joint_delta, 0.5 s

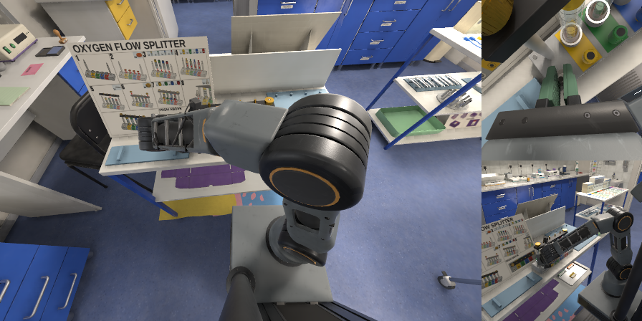R joints -62 11 109 -45 66 108, 362 306 66, 59 -28 -76, -42 -91 1, 9. Torso joints 302. Base. Camera 8 166 495, 52 -1 -86, -1 -100 0

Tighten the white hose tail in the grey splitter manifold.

R551683236679821814491 B500500500
